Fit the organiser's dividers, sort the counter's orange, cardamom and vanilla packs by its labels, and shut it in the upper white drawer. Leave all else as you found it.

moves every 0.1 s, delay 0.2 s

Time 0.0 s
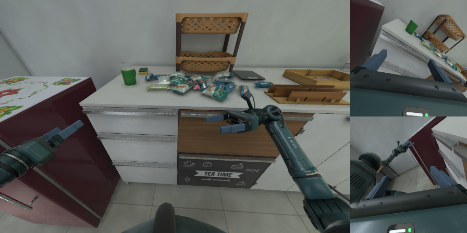C537 R529568329401508485489538592110e596597271 L405568326516508598592462488110e372573202 E496536

hold
R500498500 L500498500
R500493500e500493500 L500493500e500493500
R500487500e500486500 L500487500e500486500
R500481500e500480500 L500480500e500481500
R500476500e500478501 L500476500e499477500
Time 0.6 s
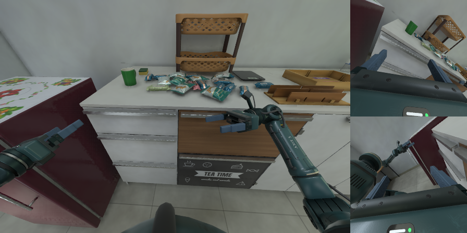C537 R529567329401508485489538592110e596598271 L405568326516508598592462488110e371573202 E496536

R500473500e500476502 L501474500e498475501
R500475500e501477501 L500475500e499476500
R500478500e500478500 L500477500e500478500
R500479500e500479500 L500479500e500479499
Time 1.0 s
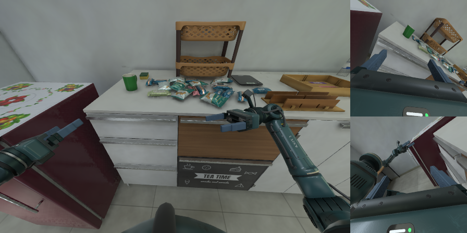C537 R529566329401508485489538592110e596597272 L405566326516508598592462488110e371572203 E496536

R500479500e500479500 L500480500e500479500
R500479500e500479500 L499479500e500479500
R500479500e500479500 L500479500e500479500
R500481500e500480499 L500480500e501480499
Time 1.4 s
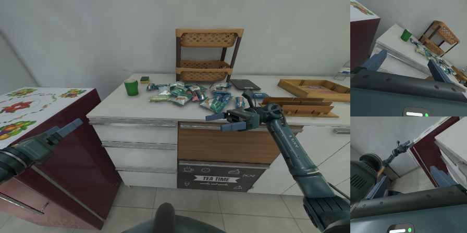C537 R529566329401508485489538592110e596598272 L405566326516508598592462488110e371573203 E496536

R500479500e500479500 L500479500e500479500
R500480500e500479500 L500479500e500480500
R500480500e500479500 L500480500e500480500
R500482500e500480499 L500482500e501481499
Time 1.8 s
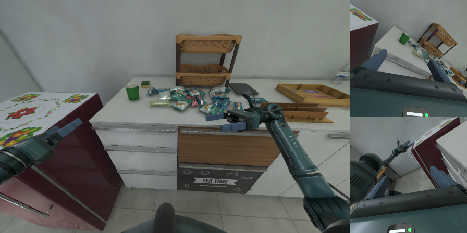C537 R529566329401508485489538592110e596597272 L405566326516508598592462488110e371571203 E496536

R500486500e499482498 L500486500e503484498
R500492500e499489498 L500492500e502491499
L500498500
R500500500
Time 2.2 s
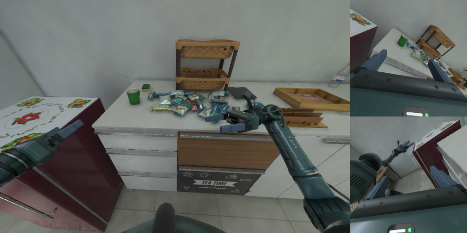C537 R529568329401508485489538592110e596598272 L405568326516507598592462488110e371573202 E496536

hold
hold
hold
E489502
E464508
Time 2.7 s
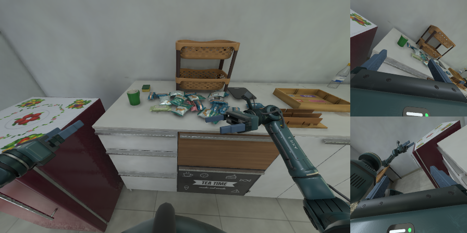C537 R529568329401508485489538592110e596597271 L405568326516507598592462488110e372573202 E496536

E433515
E411520
E410520
E431515
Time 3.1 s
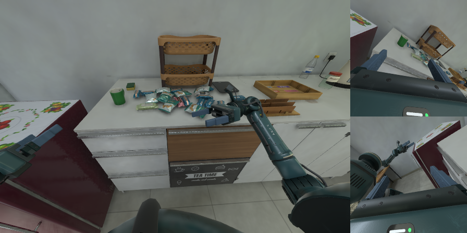C539 R512567334405508469474538589110e587596288 L390567310500507600593462503110e378572182 E487538

hold
hold
hold
hold
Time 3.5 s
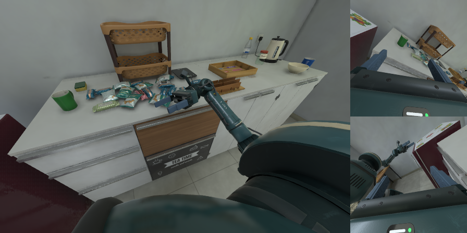C542 R482566335418508444450538578110e567595311 L371566278472508596588462529110e395571152 E471542

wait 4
L499499501501500500500
L498497502502500501500
L496496503503501501500
L495495505504501501500
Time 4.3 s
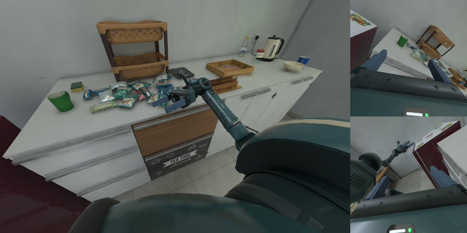C542 R481566335418508443449538577110e566595312 L371566277471507595588462529110e396571151 E470542

L495494506506502502500
L495492508507502503500
L494492509507503503500
L495492511508504503500
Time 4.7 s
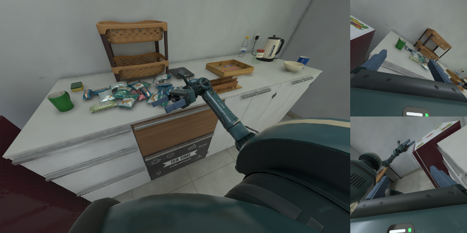C542 R481566335418508443449538577110e566595312 L369564279473501596589462526110e395573153 E470542

L496492512509504504500
L498491514509505504500
L500492515508507505500
L502493517508508506500
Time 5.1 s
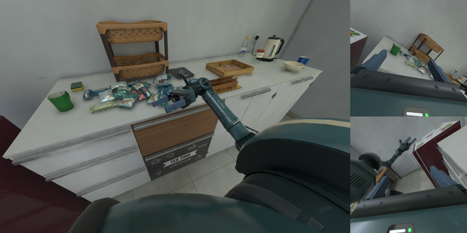C542 R481566335418508443449538577110e566595312 L367560284478488597592464517110e394579158 E470542

L505495519507509507500e491511522
L509496522506511508500e491512525
L513498524505513508500e490509527
L515500525504514509500e489506528
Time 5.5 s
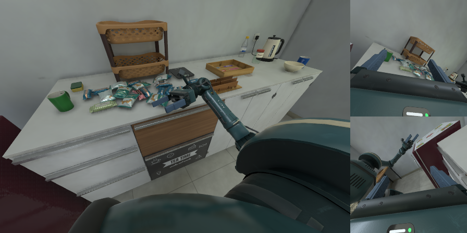C542 R481566335418508443449538577110e566595312 L369557292493474596596472500110e389584169 E470542

L518503525502515510500e488505529
L521506526500515511500e487502530
L524509526498516512500e487499531
L524512525496517513500e487496532
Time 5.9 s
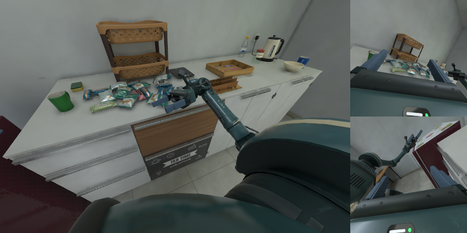C542 R481566335418508443449538577110e566595312 L376557303517470594597486478110e384586182 E470542

L524516524494517513500e487493533
L522518523492517514500e487490532
L520521520490516515500e487487532
L516523517488515516500e487485530
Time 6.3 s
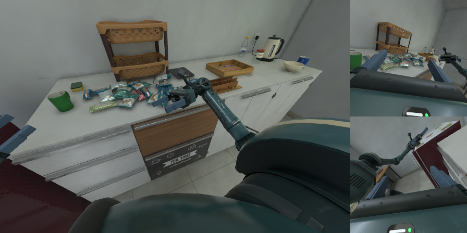C542 R481566335418508443449538577110e566595312 L385562313541479589591500458110e381585192 E470542

L512525514486514516500
L506525511485513517500
L500524508484511517500
L495523505483509517500
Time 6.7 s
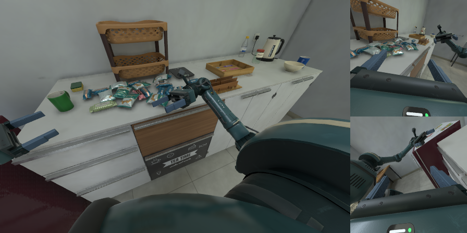C542 R481566335418508443449538577110e566595312 L393572321563505578577510437110e375579206 E470542

L489521502483507516500
L484519499483505516500e493475518
L480516496483503516500e494475515
L477512494484501515500e495477514
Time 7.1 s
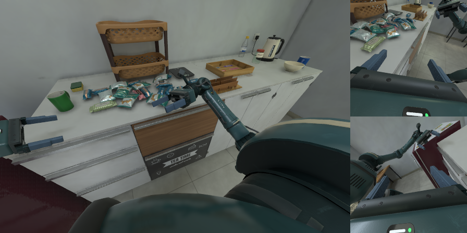C542 R481566335418508443449538577110e566595312 L390582323568542561563510423110e371568218 E470542

L476508493485500513500e496478512
L476505492486499512500e496478511
L476502492487499512500
L478501492489498510500
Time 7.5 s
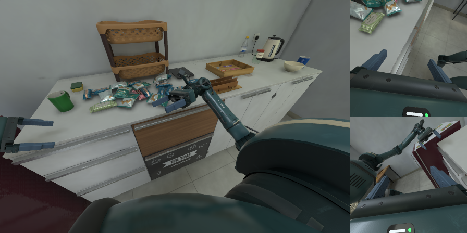C542 R481566335418508443449538577110e566595312 L382587321559565549560506420110e370561222 E470542

L480499492491498508500
L484499492492498507500
L488498494494498506500
L492499496496499504500
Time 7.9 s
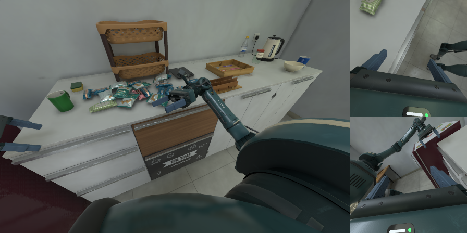C542 R481566335418508443449538577110e566595312 L371587317546581537561501421110e369553226 E470542

L495499498498499502500
hold
hold
hold
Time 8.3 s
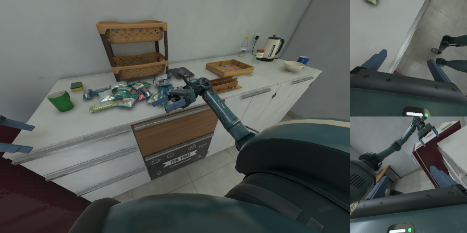C542 R481566335418508443449538577110e566595312 L368587316541585533563500422110e369552226 E470542

B504497498
B513492493
B526484486
B537476480
B545470475
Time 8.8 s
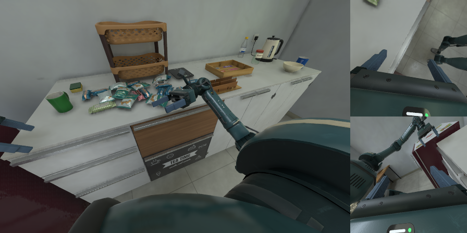C542 R481565335418508443449538578110e567595315 L368587316541585534563501422110e369552230 E470542

B550467472
B552465471
B551466472
B546469474
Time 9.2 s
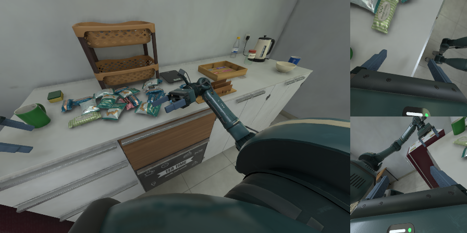C542 R481566335418508443450538578110e568595315 L368587316541585533563500422110e369552231 E470542

B539474478
B529481483
B518489490
hold
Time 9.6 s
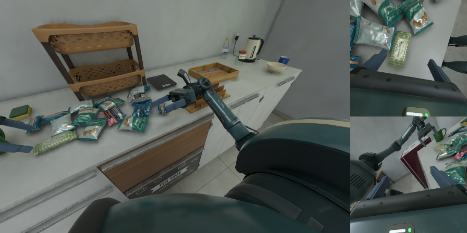C543 R481566335418508443449538577110e567595313 L368587315541585533563500422110e369551228 E470542

hold
hold
hold
hold
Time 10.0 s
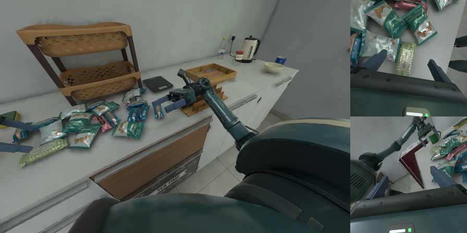C542 R481566335418508443449538577110e566595312 L368587316541585533563500422110e369551226 E470542

hold
L500500500
hold
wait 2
L498503499500500500497
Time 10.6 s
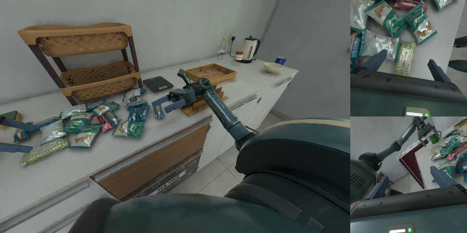C542 R481566335418508443449538577110e566595312 L368587316541585533563500422110e369552226 E470542

L496507497
L494512496500500500497
L492514495500501500500
L491515494500501500497
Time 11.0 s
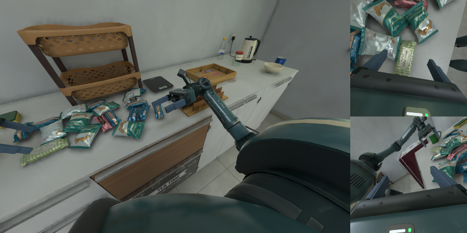C542 R481566335418508443449538577110e566595312 L367589315541585533563500422105e369553226 E470542

L492515495
L494517496500500500497
L496520497
L498521499500500500497
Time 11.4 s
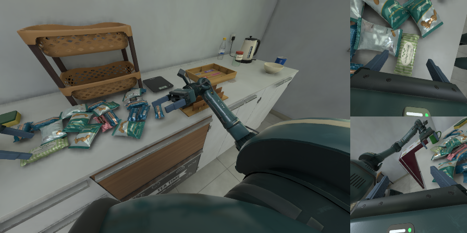C542 R481566335418508443449538577110e566595312 L364596313542585533562500421099e369555225 E470542

L499521500
L500518500500500500497
L500514500
L500508500500500500497
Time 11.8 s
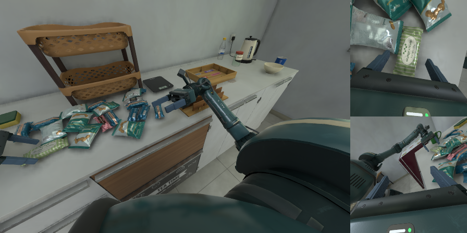C542 R481566335418508443449538577110e566595312 L363604312542585533562500421093e370557225 E470542

hold
L501500500500500500497
hold
L500500500500500500497
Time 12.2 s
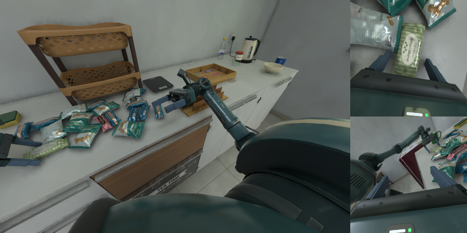C542 R481566335418508443449538577110e566595312 L363607312542585533562500421087e370559225 E470542

hold
L500500500500500500497
hold
L500500500499500500497
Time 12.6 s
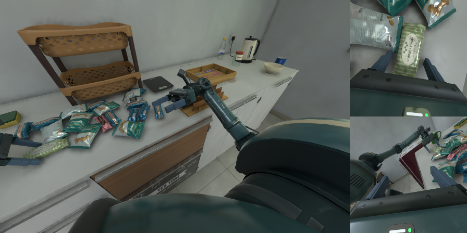C542 R481566335418508443449538577110e566595312 L363607312542585533562500421081e370559225 E470542

hold
L500500500500500500497
L500500500
L500500500500500500497
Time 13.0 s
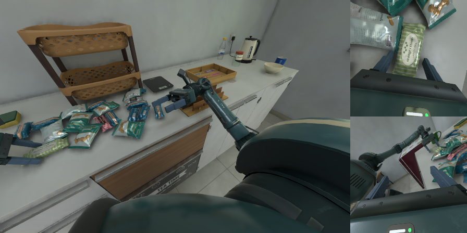C542 R481566335418508443449538577110e566595312 L363607312542585532562500421075e370559225 E470542

hold
L500500500500500500497
hold
L500500500500500500497
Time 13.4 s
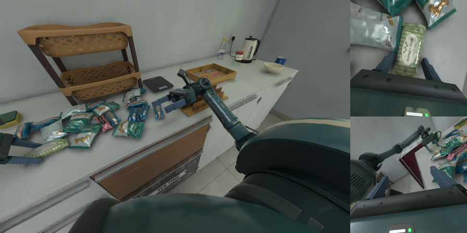C542 R481566335418508443449538577110e566595312 L363607312542585533562500421069e370559225 E470542

hold
L500500500500500500497
hold
L500500500500500500497
